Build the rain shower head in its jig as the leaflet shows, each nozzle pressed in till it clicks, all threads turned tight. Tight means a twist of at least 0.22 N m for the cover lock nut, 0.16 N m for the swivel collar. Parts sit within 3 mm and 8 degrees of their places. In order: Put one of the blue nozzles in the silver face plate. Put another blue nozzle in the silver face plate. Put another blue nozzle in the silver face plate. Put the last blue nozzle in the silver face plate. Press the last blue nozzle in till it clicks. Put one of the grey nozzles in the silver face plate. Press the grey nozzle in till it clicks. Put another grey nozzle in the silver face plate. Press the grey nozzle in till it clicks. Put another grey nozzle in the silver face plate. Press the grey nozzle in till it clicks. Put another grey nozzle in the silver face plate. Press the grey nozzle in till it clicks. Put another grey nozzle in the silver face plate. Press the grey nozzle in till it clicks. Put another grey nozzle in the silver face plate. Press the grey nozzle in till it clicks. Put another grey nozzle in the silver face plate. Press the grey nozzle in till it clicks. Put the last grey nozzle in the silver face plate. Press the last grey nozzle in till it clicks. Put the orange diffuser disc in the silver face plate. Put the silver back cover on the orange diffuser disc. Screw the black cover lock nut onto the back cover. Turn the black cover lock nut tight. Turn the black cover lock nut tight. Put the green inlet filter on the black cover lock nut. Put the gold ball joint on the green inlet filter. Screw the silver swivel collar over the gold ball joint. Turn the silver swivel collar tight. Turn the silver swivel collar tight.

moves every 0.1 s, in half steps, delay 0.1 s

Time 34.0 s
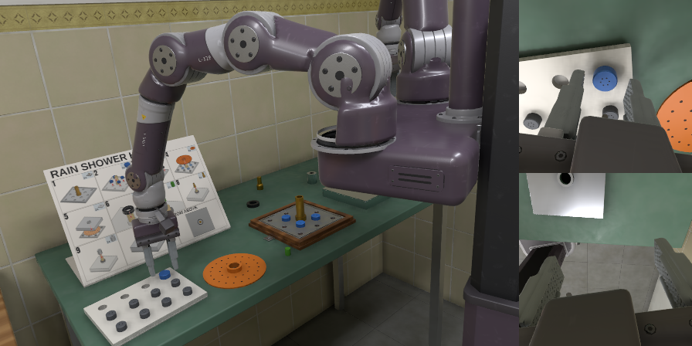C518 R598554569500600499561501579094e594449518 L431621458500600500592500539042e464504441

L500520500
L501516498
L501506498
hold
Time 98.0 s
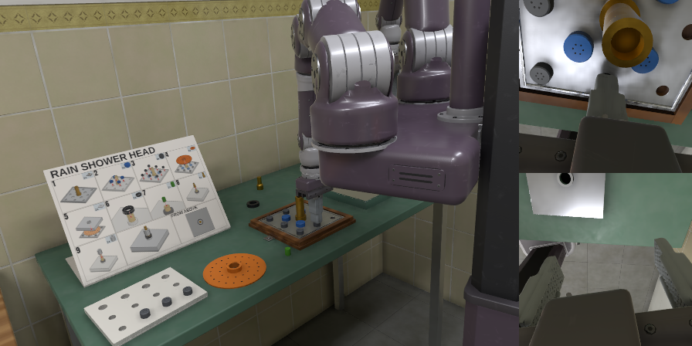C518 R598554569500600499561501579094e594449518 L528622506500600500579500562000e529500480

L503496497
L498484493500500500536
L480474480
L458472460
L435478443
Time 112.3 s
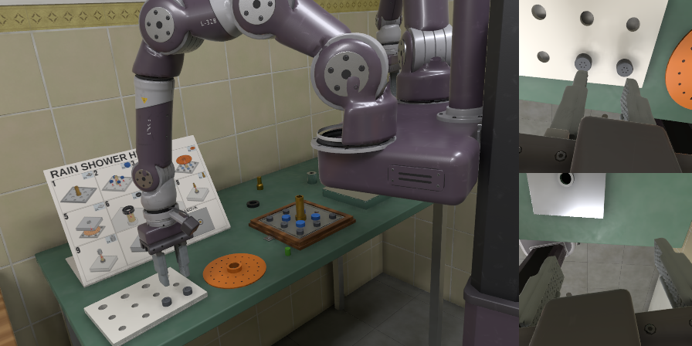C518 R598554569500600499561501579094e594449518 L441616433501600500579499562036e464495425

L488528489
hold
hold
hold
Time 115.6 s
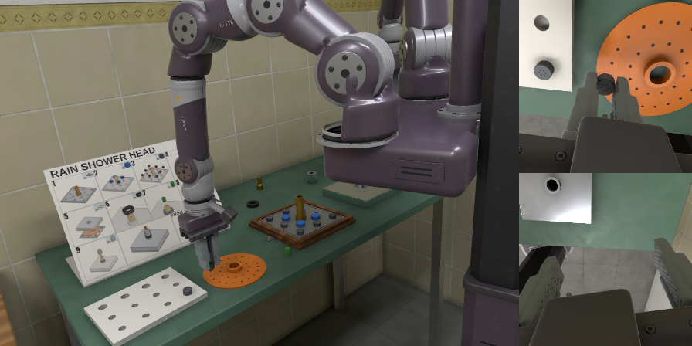C518 R605553583500600500561500579094e602449536 L463617458500600500579500562018e479492454

B514438501
B513442501
B512450500
B509461500
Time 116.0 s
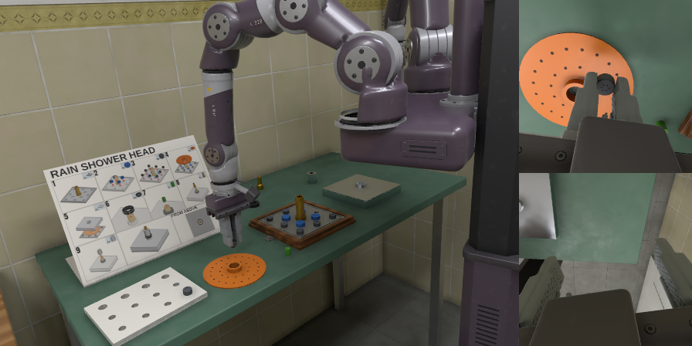C518 R616554607500600500561500579094e612449558 L474617481500600499579500562018e489492476

B506474500
B503488500
hold
hold
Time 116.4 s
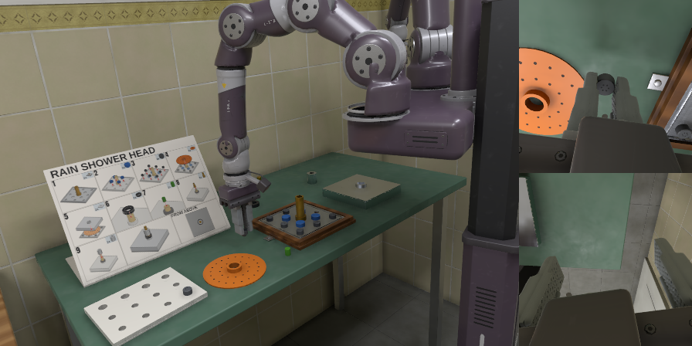C518 R619554616500600500561500579094e615448563 L478617490500600500579500562018e492492482

hold
hold
hold
hold
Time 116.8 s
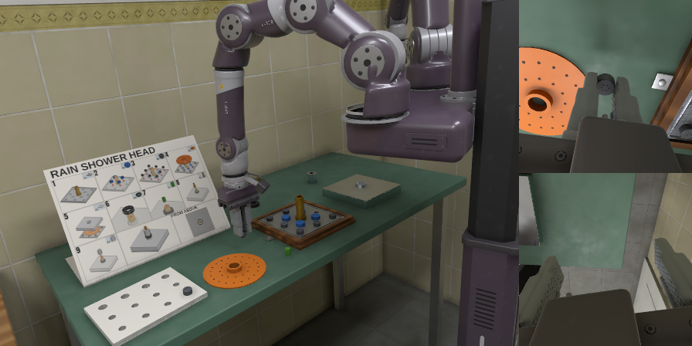C518 R619554615500600500561500579094e615449564 L477617490500600500579500562018e492492482

hold
hold
L525488514
L549474535
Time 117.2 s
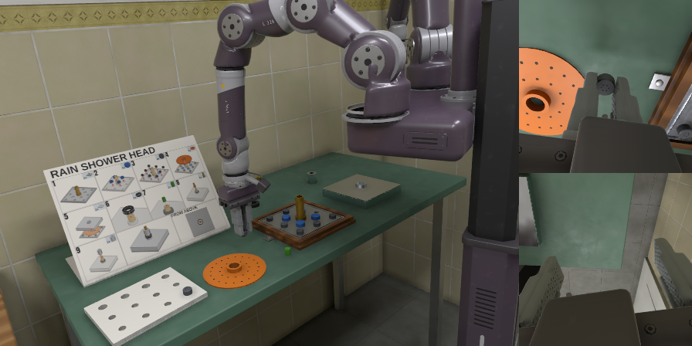C518 R619553615500600500561500579094e615449564 L478617490500600500579500562018e493491483

L570462551
L580458557
L583458557
L584460558
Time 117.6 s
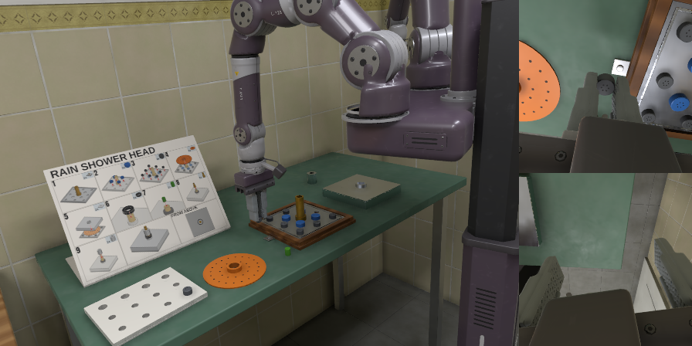C518 R619554615500600500561500579094e615449564 L494608502499600500579501562018e505483493

L584462558
L583464560
L585466561
L586474563
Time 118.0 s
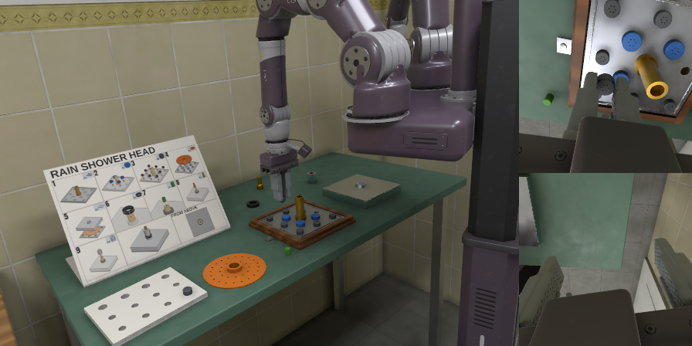C518 R619554615500600500561500579094e615449564 L509602513500600500579500562018e520476502

L587492561
L582512559
L564538546
L543558530
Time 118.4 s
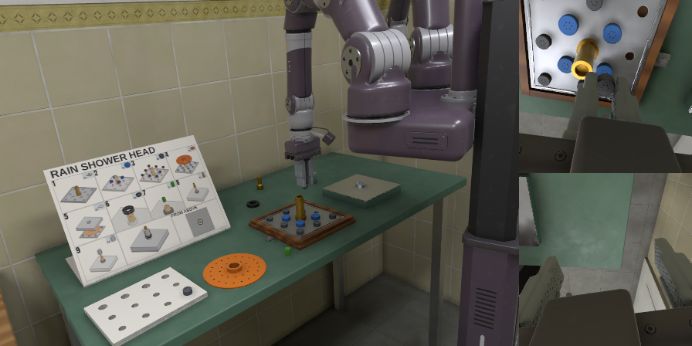C518 R619554615500600500561500579094e615449564 L527602526500600500579501562018e533479511

L524562516
L510552506
L503530500
L501510498502500501500
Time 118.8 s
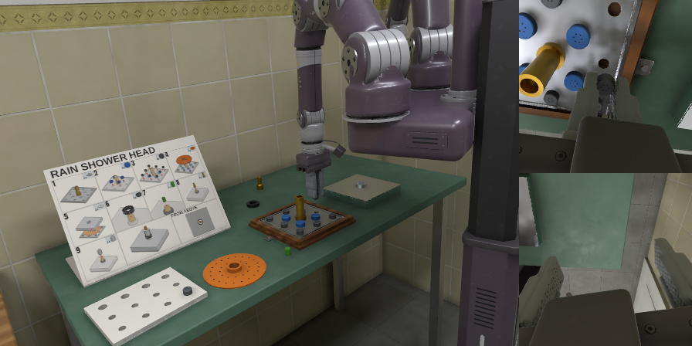C518 R619554615500600500561500579094e615449564 L531614529500600500579500562018e535488516

hold
hold
hold
L498518496
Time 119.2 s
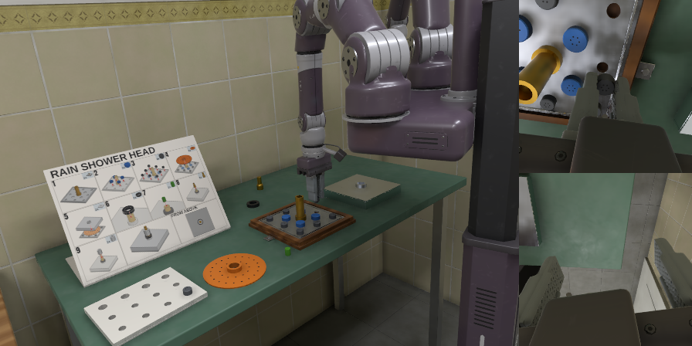C518 R619554615500600500561500579094e615449564 L531614529500600500579500562018e535489516

L497536492
L498536493
L498524496
Re503500503 L500516497e501518496
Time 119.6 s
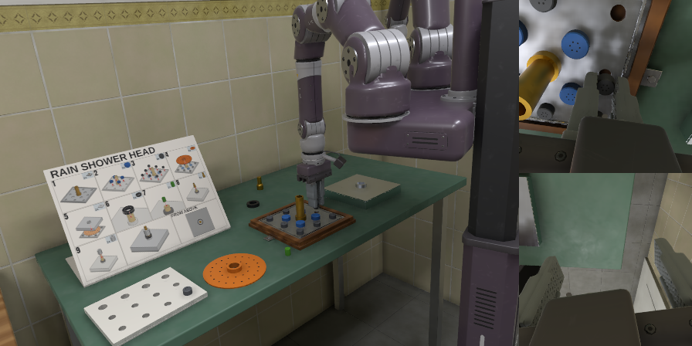C518 R619554615500600500561500579094e615449564 L531621529500600500579500562018e534495518

L500514497e503516497
Re500500500 L501512498e503514497
L498512499
hold
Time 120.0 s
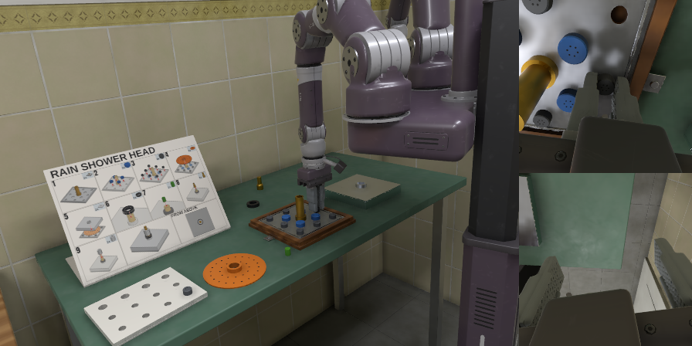C518 R619553615500600500561500579094e615449564 L531623528500600500579500562018e534497517

hold
hold
hold
L498502499
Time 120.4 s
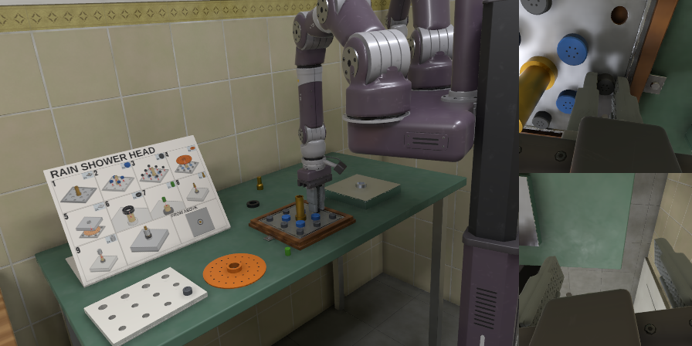C518 R619554615500600500561500579094e615449564 L531623528500600500579500562018e534497517

L498500499500500500510
L498498499500500500509
hold
hold
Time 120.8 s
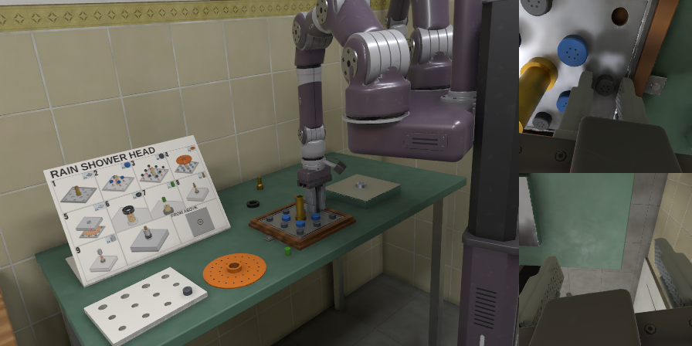C518 R619554615500600500561500579094e615449564 L531623529500600500579500562027e534497517

L501496498
L501484498
L501472498
L500476497
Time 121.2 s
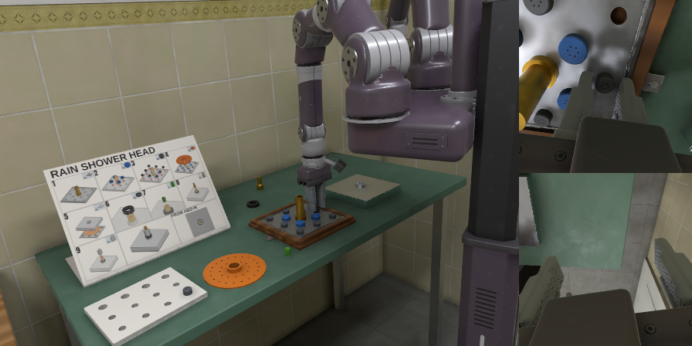C518 R619554615500600500561500579094e615449564 L531620529500600500579500562027e534494516

hold
hold
L500500497500500500473
hold
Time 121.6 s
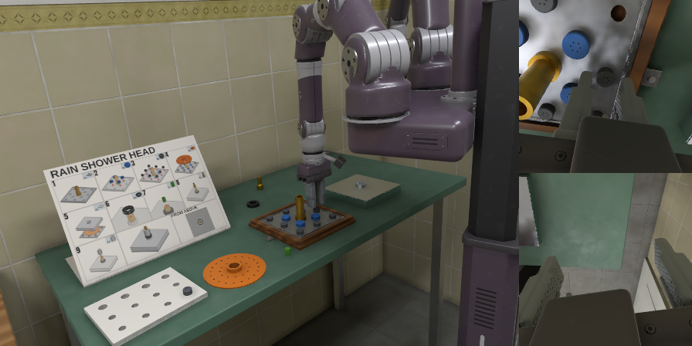C518 R619554615500600500561500579094e615449564 L531619528500600500579500562000e534493516

hold
L501498498
L501500498
L500506500
L500514497
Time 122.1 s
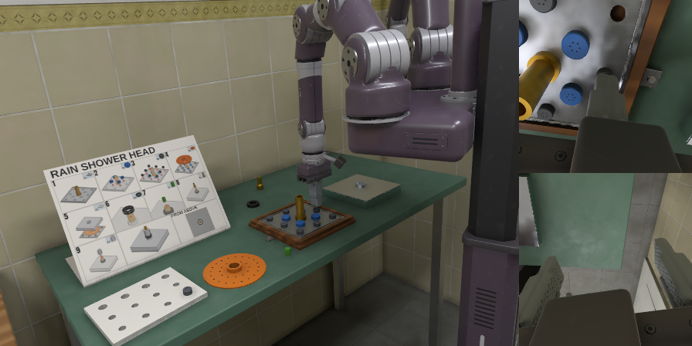C518 R619554615500600500561500579094e615449564 L531620529500600500579500562000e534494516

L500524497
L500528497
L500520497
hold
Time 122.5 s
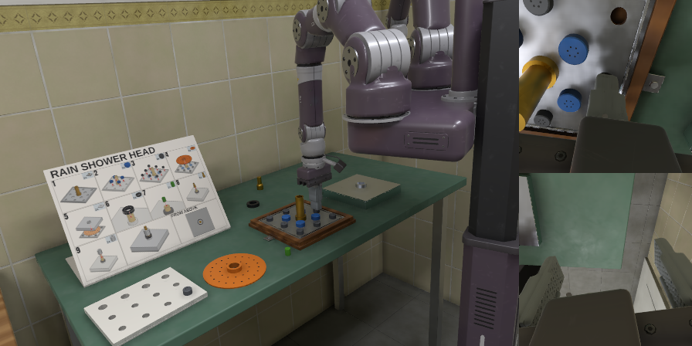C518 R620553615500600500561500579094e615449564 L531622529499600500579500562000e534496517

L500514497
L500508497
L500506497
hold
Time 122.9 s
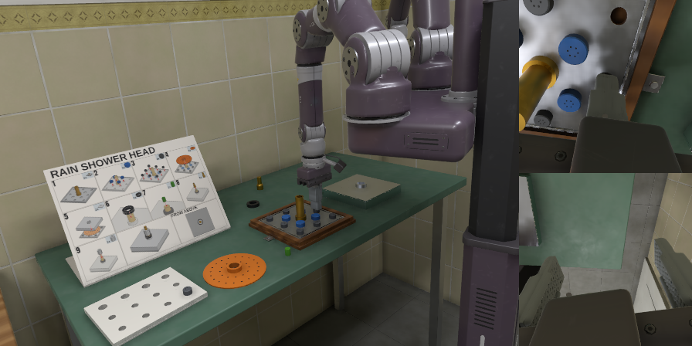C518 R619554615500600500561500579094e615449564 L531622529500600500579500562000e534496516

hold
L500494497
L500480497500500500536
L498452499
